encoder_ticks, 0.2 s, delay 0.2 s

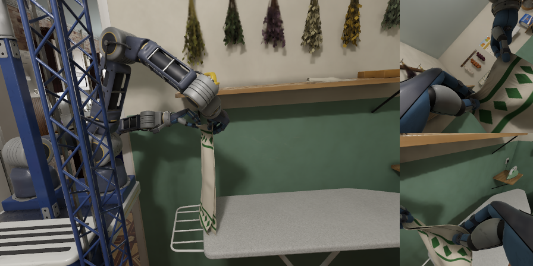R joints 95 16 -23 110 -119 -74 121, 201 -548 1302, 63 32 -71, 36 -93 -11, 0, tips 12 30 105, 16 42 105, 4 42 107, -10 38 103. L joints -20 91 101 111 18 -32 -109, 303 -493 1296, -15 -80 -58, 10 57 -82, 0, tips 13 -32 105, 17 -44 106, 3 -40 105, -10 -38 102. Torso joints 715. Camera -562 -507 1470, 97 1 -24, -1 -100 -7
3124,2232,1790,3303,692,1202,3430,0,12,30,105,16,42,105,4,42,107,-10,38,103,1823,3086,3202,3306,2255,1689,811,0,13,-32,105,17,-44,106,3,-40,105,-10,-38,102,715

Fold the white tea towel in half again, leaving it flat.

3109,2315,1822,3214,695,1222,3496,0,15,48,98,16,31,102,4,36,103,-10,38,103,1769,3079,3171,3183,2264,1749,796,0,14,-50,98,17,-32,102,3,-36,103,-10,-38,102,717
